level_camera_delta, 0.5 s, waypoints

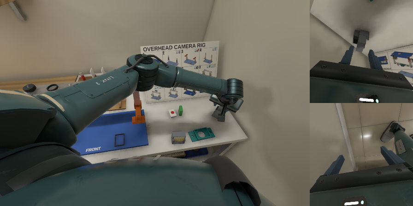R 367 898 -135, 1 100 0, -97 1 -26, 110. L 319 464 387, 31 87 39, -78 0 63, 45. Base. Head 26 49. Camera 1328, 0 75 66, 100 0 0

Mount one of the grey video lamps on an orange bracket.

R500500500500500500500 L513532512500501500500 B500500500
